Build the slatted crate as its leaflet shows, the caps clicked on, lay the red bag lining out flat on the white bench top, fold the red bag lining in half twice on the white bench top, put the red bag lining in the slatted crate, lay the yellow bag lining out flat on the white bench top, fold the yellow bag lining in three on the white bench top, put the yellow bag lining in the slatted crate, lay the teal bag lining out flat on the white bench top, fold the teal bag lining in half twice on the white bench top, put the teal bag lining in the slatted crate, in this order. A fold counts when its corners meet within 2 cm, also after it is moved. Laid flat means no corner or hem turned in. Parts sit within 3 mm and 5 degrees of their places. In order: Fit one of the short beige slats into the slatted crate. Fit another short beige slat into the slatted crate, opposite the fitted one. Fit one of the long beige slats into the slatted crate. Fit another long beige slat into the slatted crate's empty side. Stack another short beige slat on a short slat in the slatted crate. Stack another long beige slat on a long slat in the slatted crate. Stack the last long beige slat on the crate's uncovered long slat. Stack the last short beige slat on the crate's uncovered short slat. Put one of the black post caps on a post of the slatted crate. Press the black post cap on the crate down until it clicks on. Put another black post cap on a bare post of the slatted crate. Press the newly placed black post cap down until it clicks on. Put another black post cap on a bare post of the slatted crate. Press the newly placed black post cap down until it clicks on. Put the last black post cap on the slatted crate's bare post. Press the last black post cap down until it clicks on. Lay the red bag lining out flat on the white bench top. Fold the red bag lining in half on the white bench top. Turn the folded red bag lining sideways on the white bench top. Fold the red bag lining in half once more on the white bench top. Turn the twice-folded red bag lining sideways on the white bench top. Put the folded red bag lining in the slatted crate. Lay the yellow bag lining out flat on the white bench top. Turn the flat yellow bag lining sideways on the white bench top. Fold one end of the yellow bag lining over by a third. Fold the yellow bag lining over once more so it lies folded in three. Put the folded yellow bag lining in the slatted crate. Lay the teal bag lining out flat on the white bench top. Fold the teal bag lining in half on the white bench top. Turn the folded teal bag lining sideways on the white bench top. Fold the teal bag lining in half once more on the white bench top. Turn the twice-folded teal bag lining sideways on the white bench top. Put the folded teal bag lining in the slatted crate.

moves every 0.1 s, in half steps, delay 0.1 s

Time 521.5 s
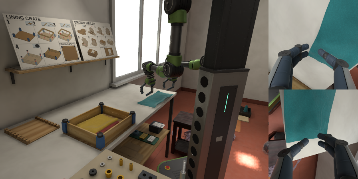C517 R581619645460591514415458532024t500479646i512520647m488520647e645542579 L525616595464593505590536476024t500521646i512480646m488480647e563548518

R490516492 L481508426505434516500
R497508495 L484516435506444515500
R501504498 L488524449504456514500
L493528466503472510500
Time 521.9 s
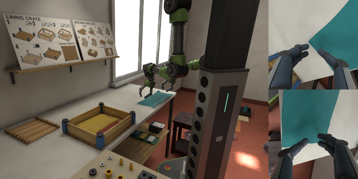C517 R579622644458590513414456526024t500479646i512520647m488520647e644542580 L522618583457590493589544510024t500521646i512480646m488480647e568547509

L496526482502484507500
L499518491
hold
hold
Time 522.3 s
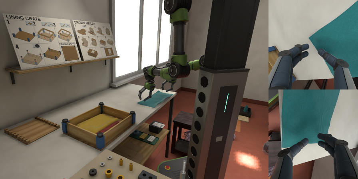C517 R579622644458590513414456526024t500479646i512520647m488520647e643542580 L521622580454588489586547520024t500521646i512480646m488480647e569547506

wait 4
R503498499 L503498499
hold
hold
R503504499 L503504499
R503512499 L503512499
R503522499 L503524499
